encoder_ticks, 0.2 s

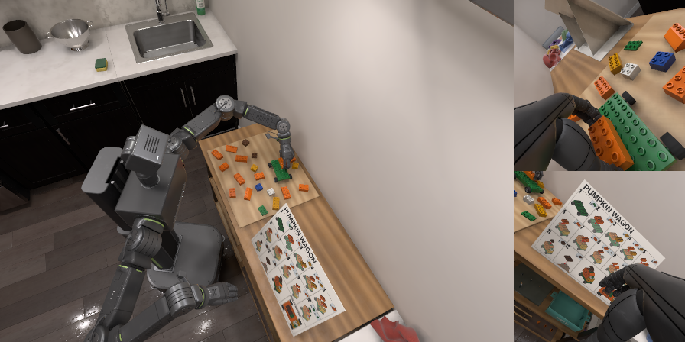R joints 123 100 -91 131 -79 81 -170, 360 -339 1061, 0 0 -100, 91 42 0, 81, tips 13 -10 103, 18 89 104, 3 90 105, -11 90 102, -24 88 86. L joints 103 59 -118 71 138 -60 -73, 561 348 893, 0 0 -100, -37 93 0, 58, tips 13 -2 105, 20 -73 105, 5 -74 105, -8 -35 48, -18 -34 44. Torso joints 651. Base. Camera 480 -497 2068, -4 55 -83, 99 10 2
3452,3182,1009,3537,1154,2964,110,81,13,-10,103,18,89,104,3,90,105,-11,90,102,-24,88,86,3214,2717,703,2857,3622,1364,1214,58,13,-2,105,20,-73,105,5,-74,105,-8,-35,48,-18,-34,44,651,0,0,2048

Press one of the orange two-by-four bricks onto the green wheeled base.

3452,3182,1009,3537,1154,2964,110,81,13,-10,103,18,89,104,3,90,105,-11,90,102,-24,88,86,3211,2718,701,2863,3620,1370,1219,43,14,-24,104,19,-61,105,5,-65,104,-8,-35,48,-18,-34,44,651,0,0,2048
